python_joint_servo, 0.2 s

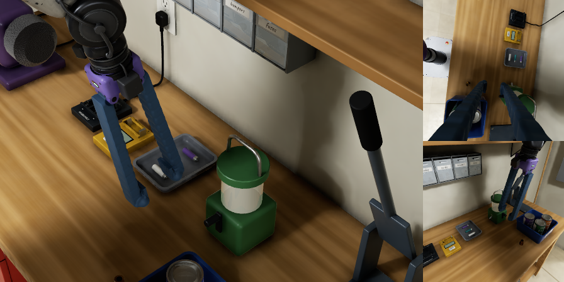R joints 108 17 115 6 36 -112, -146 -619 199, -1 -21 -98, 0 -98 21, 56. Torso joints 210. Camera -934 -76 1132, 57 -49 -66, -65 -76 1
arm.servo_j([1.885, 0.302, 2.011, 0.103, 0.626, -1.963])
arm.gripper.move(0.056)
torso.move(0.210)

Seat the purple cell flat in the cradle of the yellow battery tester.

arm.servo_j([1.816, 0.344, 2.030, 0.134, 0.525, -1.923])
arm.gripper.move(0.048)
